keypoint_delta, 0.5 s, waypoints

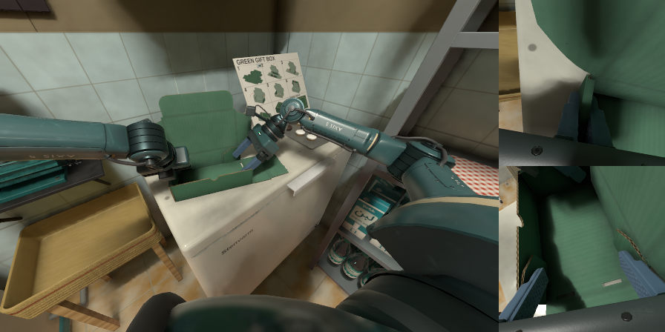R -30 312 402, -70 69 -18, -24 1 97, 91. L -222 321 375, -19 80 57, 95 0 32, 9. Base. Camera 350, 0 63 78, 100 0 0

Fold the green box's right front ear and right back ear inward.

R515491506488499547512497449 L501505500494501498511501504 B500500500
